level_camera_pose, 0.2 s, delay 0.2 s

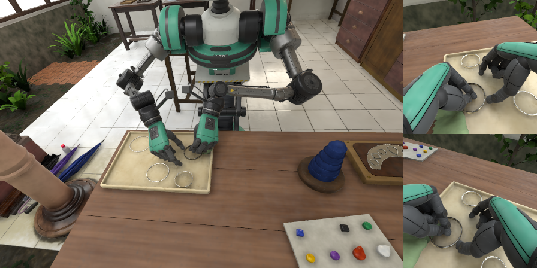R -118 495 405, 49 87 -1, -2 -1 -100, 36, tips 18 13 125, 15 83 125, 6 44 74, -10 40 66, -22 39 59. L -76 492 423, -50 87 -4, -8 0 100, 0, tips 8 -48 121, 18 -43 123, 6 -43 70, -10 -41 62, -21 -39 56. Base. Camera 515, -6 70 71, 100 9 0
R471624351549587499498499400036t500500500i500500500m500500500r500500500l500500500 L481623356450587496492500600000t500500500i500500500m500500500r500500500l500500500 B500500500

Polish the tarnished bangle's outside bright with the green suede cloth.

R471624351549587499498500400041t495495500i500501500 Lt506503501i500496501m500500499
